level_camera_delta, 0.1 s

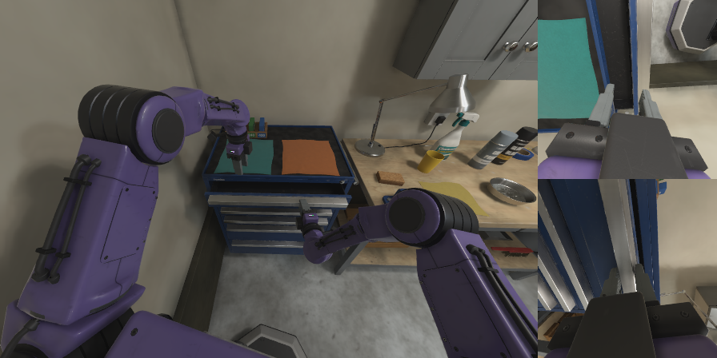R 141 606 449, -8 20 98, -1 -98 20, 26. L -106 458 520, 0 100 -1, -28 -1 -96, 43. Base. Head 15 45. Camera 1523, 0 71 71, 100 0 0

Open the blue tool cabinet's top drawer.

R498498438499500500474 L499499498500500500500 B500500500 E499500
